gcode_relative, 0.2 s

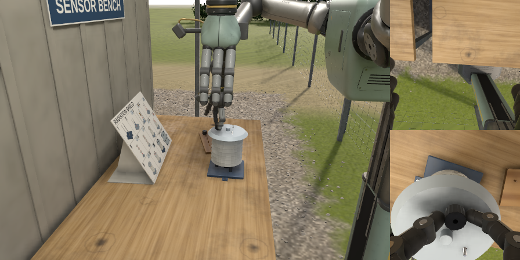R 492 -183 207, 0 -3 -100, 39 -92 3, 22, tips 0 -21 145, 23 103 129, 0 19 146, -23 103 129. L 448 354 496, 0 -1 -100, 0 -100 1, 126, tips 0 76 145, 23 -74 147, 0 -74 147, -23 -74 147. Base. Camera 396 996 660, 15 -91 -38, -99 -16 0

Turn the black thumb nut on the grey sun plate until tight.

T1 G91 G1 X0.0 Y-0.2 Z0.6 A-0.1 B0.0 C-20.5 S16.9
T1 M100 (thumb) 0.0 1.0 -0.8
T1 M100 (middle) 0.0 -5.6 -1.9
T2 G91 G1 X-0.1 Y0.3 Z-0.1
